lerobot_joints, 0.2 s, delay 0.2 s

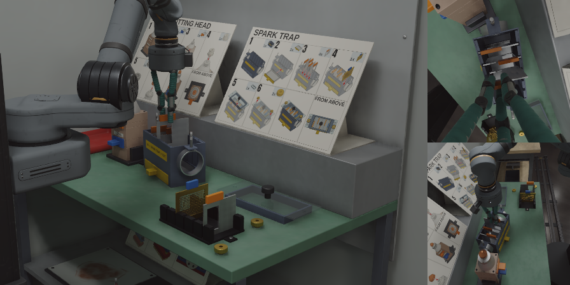R joints 37 -72 40 77 -22 74 90, 544 152 171, 0 -1 -100, 97 26 0, 14. Torso joints 847. Camera -563 -1228 625, 65 70 -29, 73 -68 1
{"j1.pos": 36.7, "j2.pos": -71.6, "j3.pos": 40.0, "j4.pos": 77.1, "j5.pos": -21.5, "j6.pos": 74.3, "j7.pos": 89.6, "grip.pos": 11, "t1.pos": 846.6}

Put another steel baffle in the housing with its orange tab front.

{"j1.pos": 37.8, "j2.pos": -72.5, "j3.pos": 44.6, "j4.pos": 78.0, "j5.pos": -19.2, "j6.pos": 68.1, "j7.pos": 91.4, "grip.pos": 0, "t1.pos": 846.7}
